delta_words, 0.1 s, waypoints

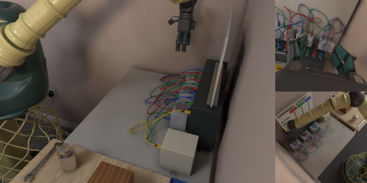R 236 425 1076, 2 100 0, 38 -1 93, 87. Base. Camera 709, 0 55 83, 100 0 0

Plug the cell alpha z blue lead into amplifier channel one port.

R left 62 up 12 away 3 tipleft 1 open 25 B500500500
